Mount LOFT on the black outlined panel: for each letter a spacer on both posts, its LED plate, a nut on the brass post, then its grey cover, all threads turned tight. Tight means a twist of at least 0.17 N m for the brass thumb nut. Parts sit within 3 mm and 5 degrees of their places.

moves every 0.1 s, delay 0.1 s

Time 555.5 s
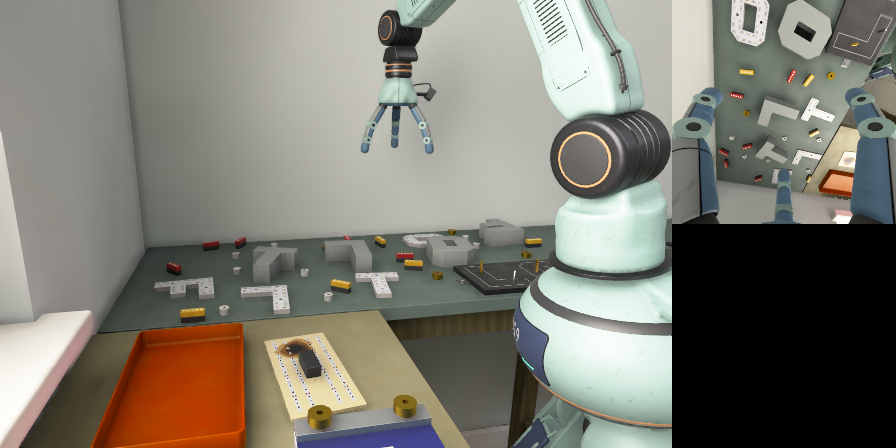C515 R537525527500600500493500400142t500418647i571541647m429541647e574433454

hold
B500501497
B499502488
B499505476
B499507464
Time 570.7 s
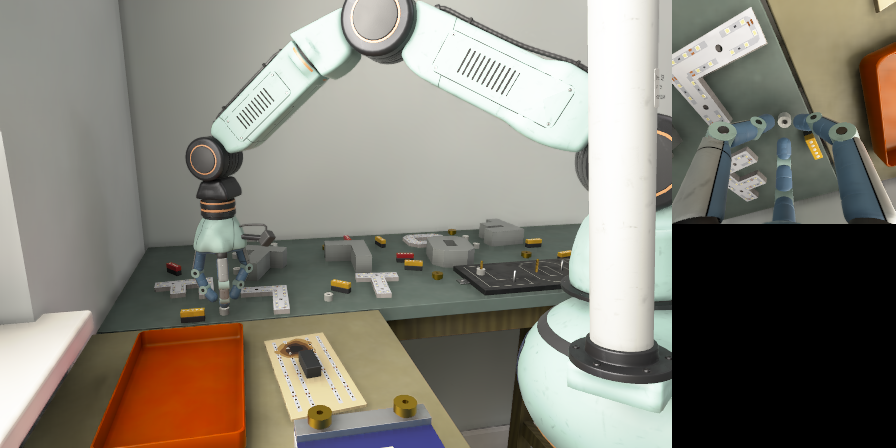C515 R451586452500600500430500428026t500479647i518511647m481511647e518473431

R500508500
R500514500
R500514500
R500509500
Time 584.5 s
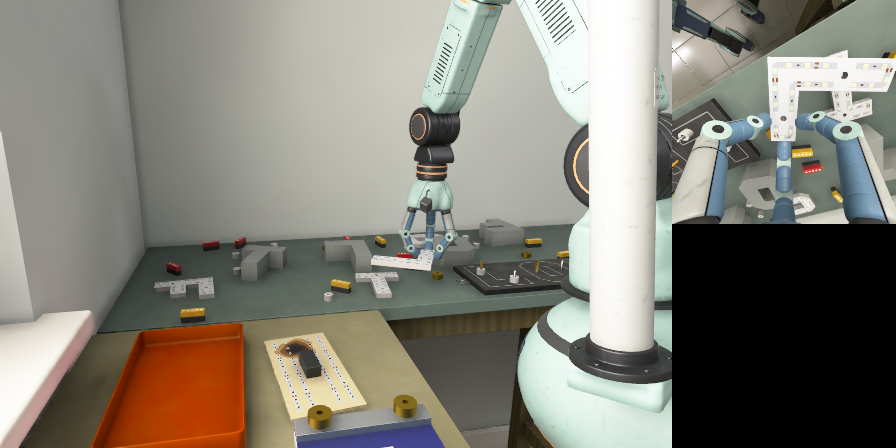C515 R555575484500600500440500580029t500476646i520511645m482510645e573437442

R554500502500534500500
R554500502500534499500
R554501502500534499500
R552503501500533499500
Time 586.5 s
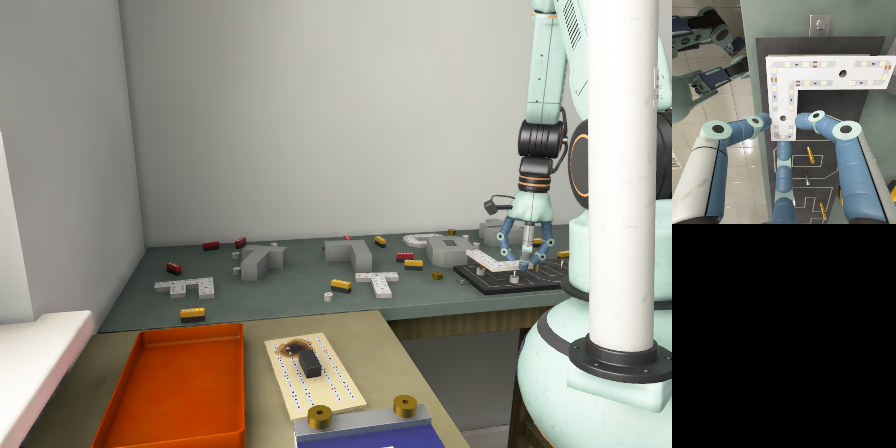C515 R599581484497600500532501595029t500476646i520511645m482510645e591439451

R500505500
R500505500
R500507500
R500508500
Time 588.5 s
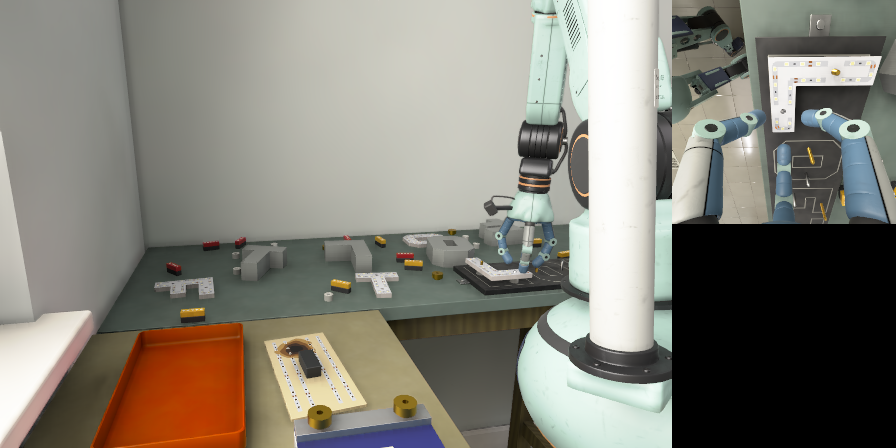C515 R599581484497600500531501595047t500468647i527515646m473516646e591438450

R490489502500483500500t500506500i495497500m504498500
R486492504501476500500t500502499i497499499
R482495505501470500500t500505498i493496497m507496497
R480497505501467500500t500502499i498499499m503498499
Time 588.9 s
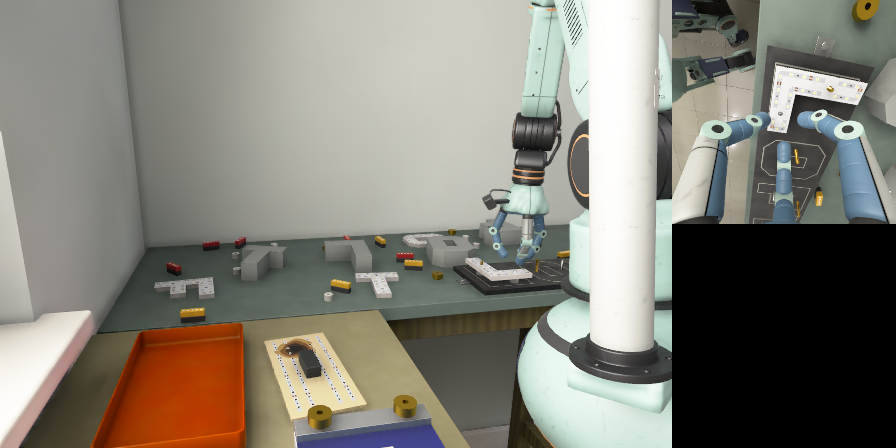C515 R595577486497600500503500600036t500474646i522513646m477514647e588437447

R480498505501465500500t500505499i495497498m506496498
R480499505501465500500t500507498i492495497m508495497
R480500505501465500500t500508497i490494496m509495496
R480500505501465500500t500496502i505503503m495503503
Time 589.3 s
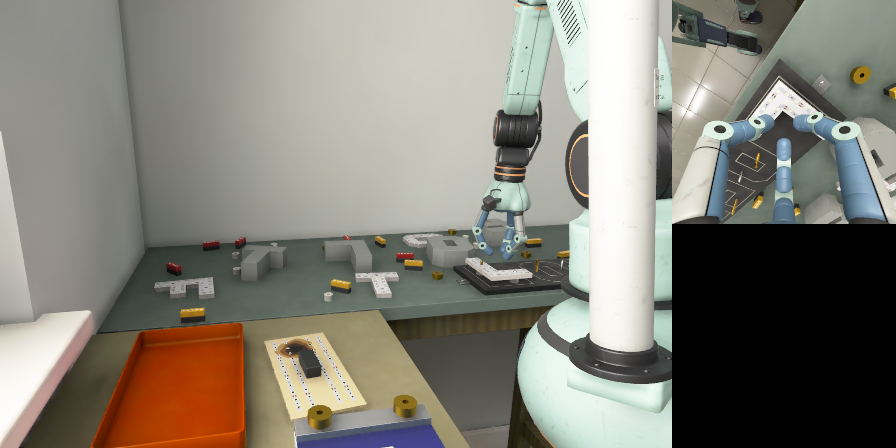C515 R586576488498600500452499588019t500481644i515508643m485508643e584437446

R480500505501466500500m492505504
R480500505501466499500
R480500505501466499500
R480500505501465500500t500499500
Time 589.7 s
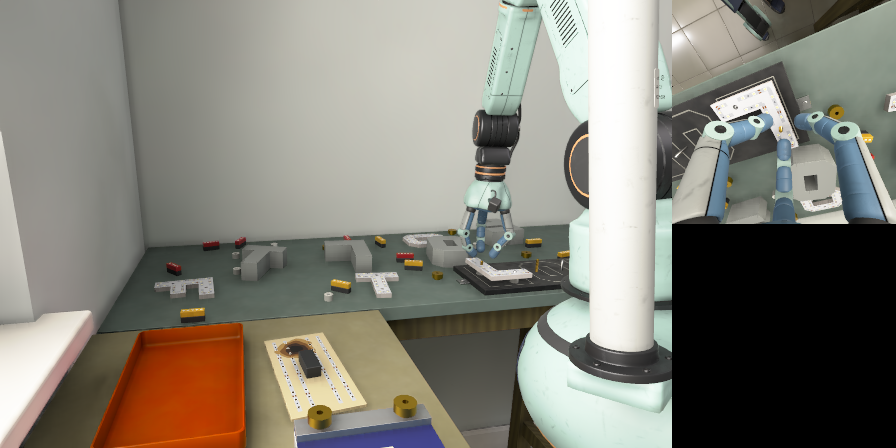C515 R577576490499600500415499552032t500476647i521512647m479512647e580438447

R480500505500465500500
R480500505500466500500
R480501505500466500500
R480502505501465500500
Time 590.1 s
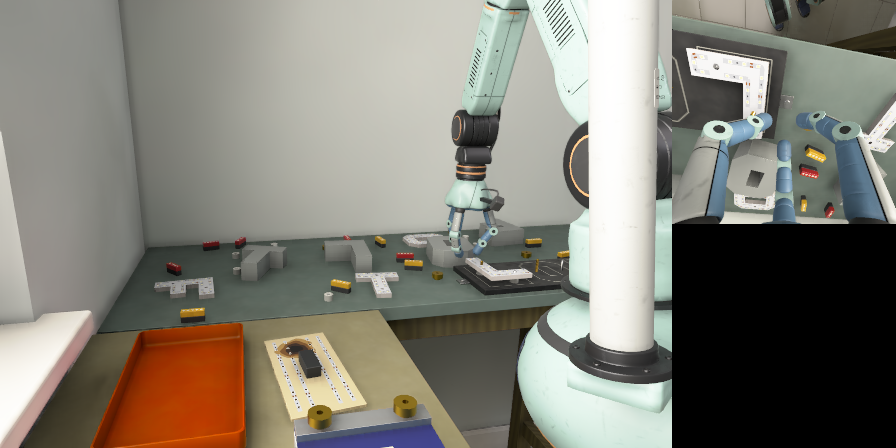C515 R568576493499600500400499503033t500476646i521512647m479512647e576439448

R480505505501465500500
R481509505500467500500
R485514504500473500500
R489517503500480500500
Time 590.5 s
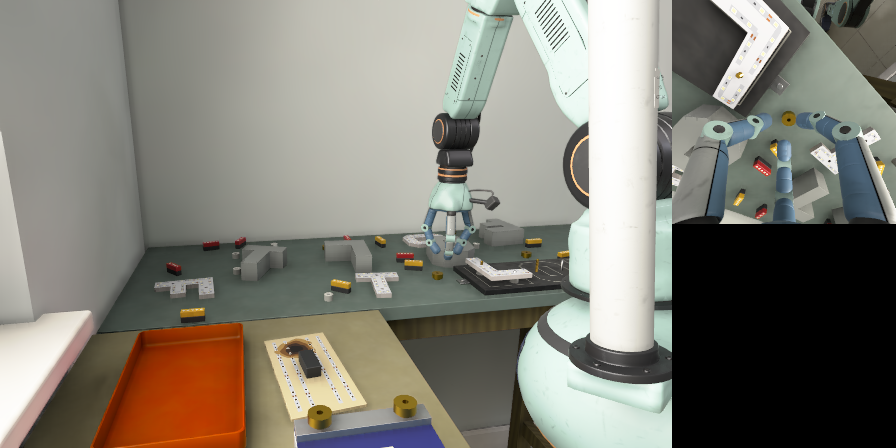C515 R560579495500600500411500454033t500476646i521512647m479512647e572443451

R494516501500489500500
R497513501500496500500
R499507501501499500500
R500502500
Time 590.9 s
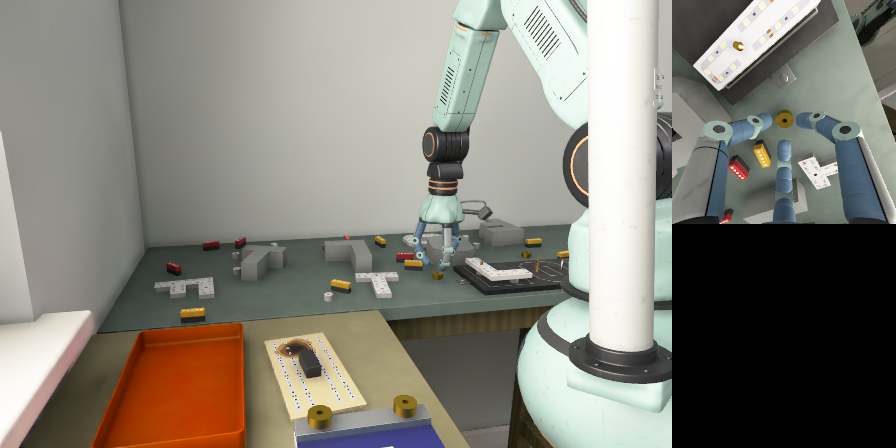C515 R558586496500600500419500441033t500476646i521512647m479512647e569446455

hold
hold
R500508500
R500515500
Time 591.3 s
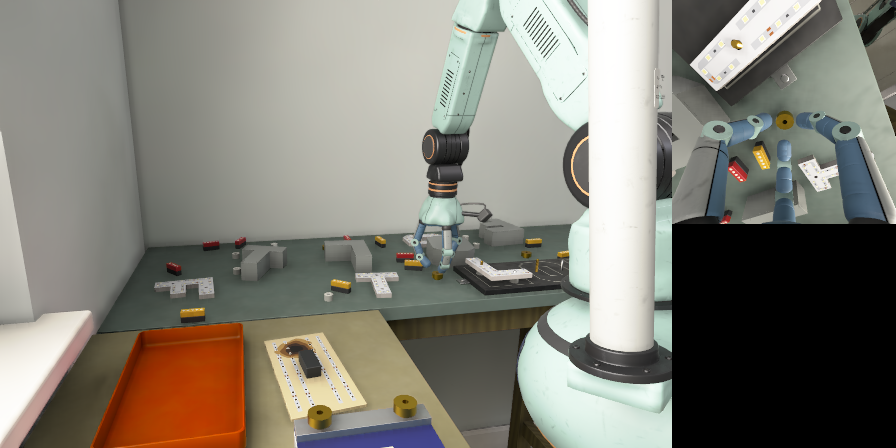C515 R558586496500600501419501441033t500476646i521512647m479512647e569447456

R500514500
R500509500
hold
R500502500
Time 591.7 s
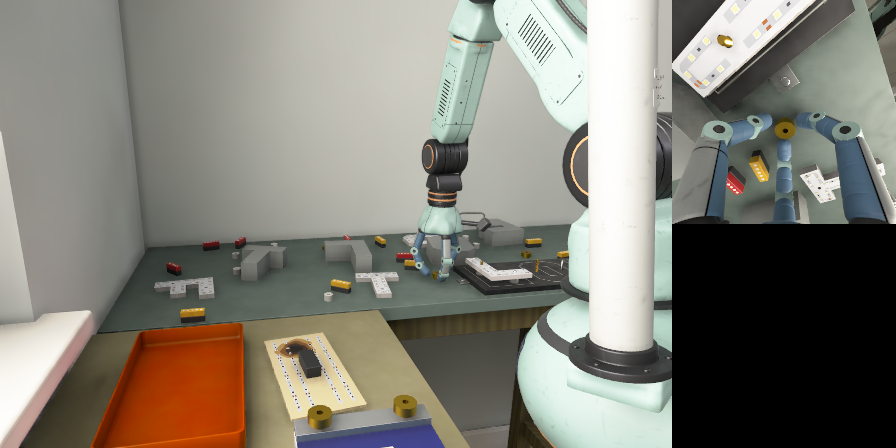C515 R558591495500600500419501441033t500476646i521512647m479512647e568450459

hold
R500500500
Rt500505500i495497500m504497500
hold
Rt500505500i495497500m505497500
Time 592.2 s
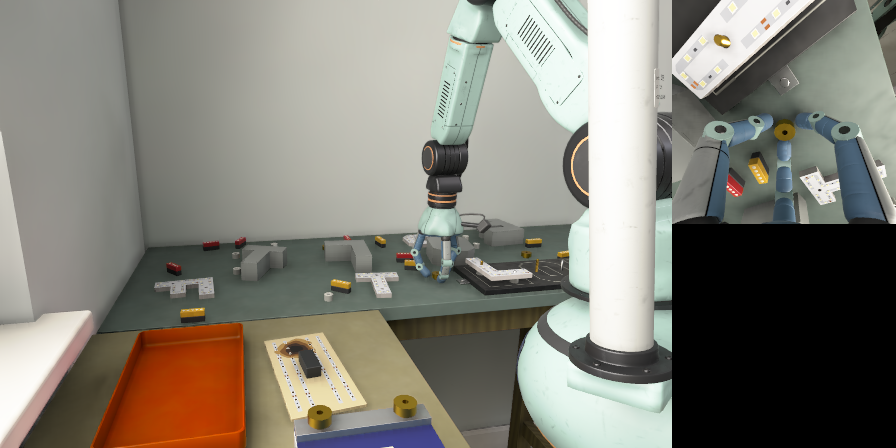C515 R558591495500600500419501441026t500479646i518511647m481511647e568450459

Ri497498499m503498499
Rt500507497i491495495m509495495
Rt500511494i485491491m515491491
Rt500512494i484491491m516491491
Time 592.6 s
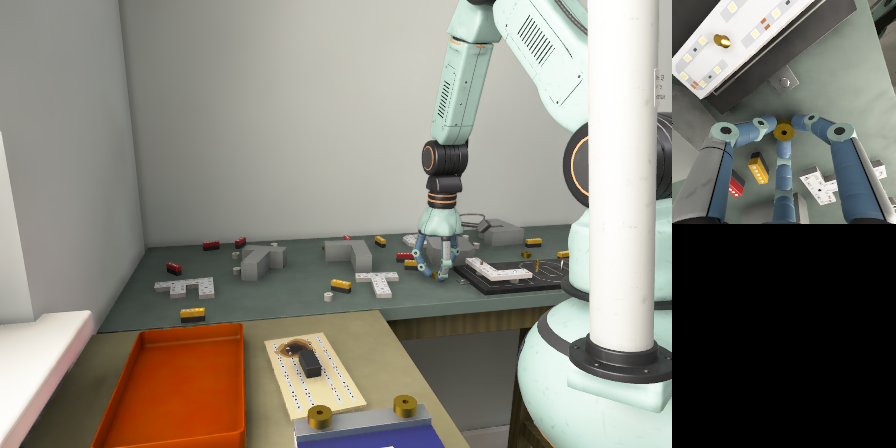C515 R558591495500600500419501441019t500483645i516508646m484509645e568450459

R500498500t500513494i482491490m517490491
R500495500i481490489m518490490
R501487500500499500500t500513493
R503479500500498500500t500514493
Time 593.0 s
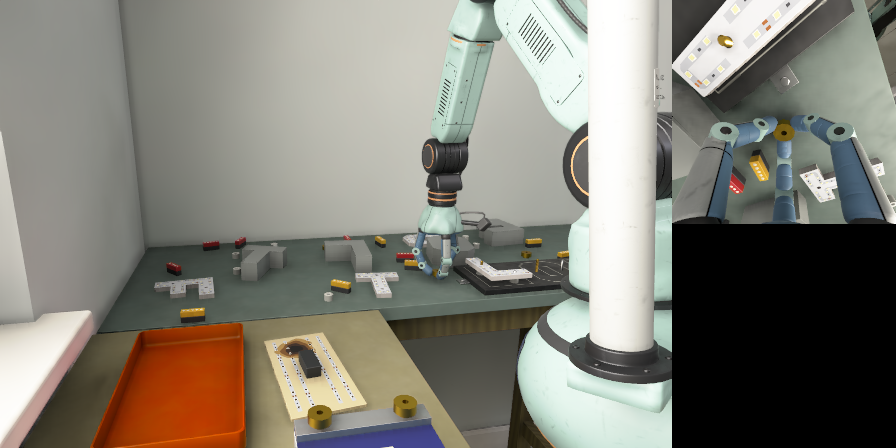C515 R558589495500600500419501441019t500483645i515508645m485509645e569448457

R511471500500492500500
R521468499499485500500
R533477499499476500500
R541489500500469500500
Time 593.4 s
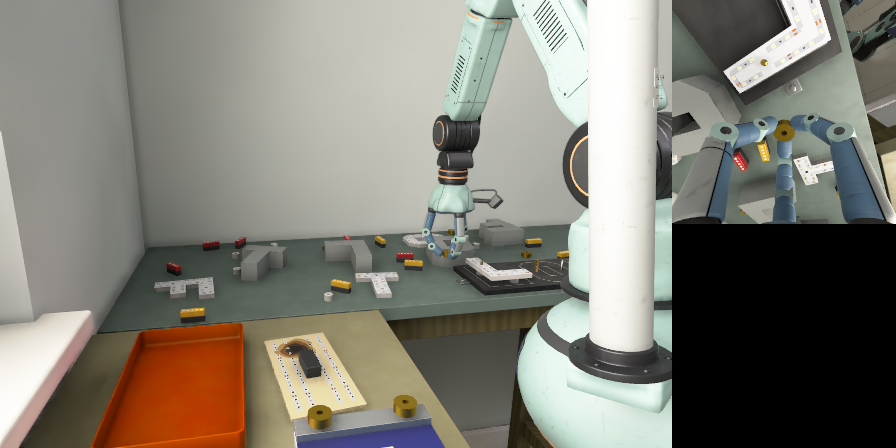C515 R567577495500600500434500425019t500483645i515508645m485509645e576440449

R539499501500471500500i481491489m517489490
R532504500500476499500
R520508500500484499500
R510508500500491499500
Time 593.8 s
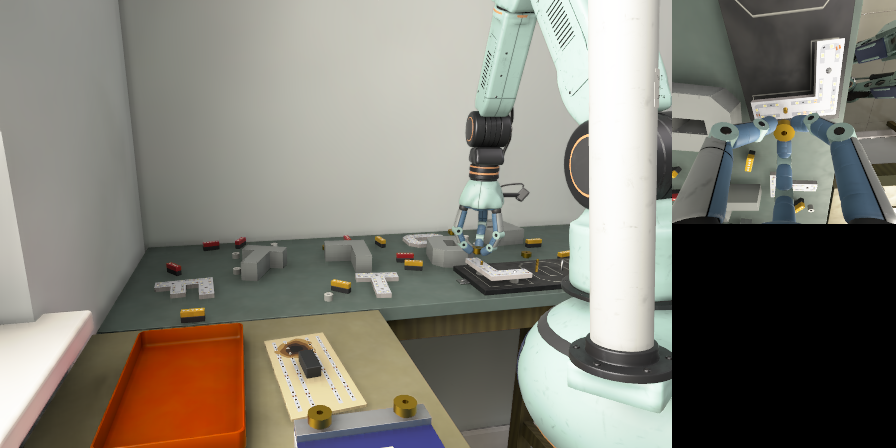C515 R580578495500600500464500407019t500483645i515508645m485509645e581440451

R504505500
hold
hold
hold
R500502500
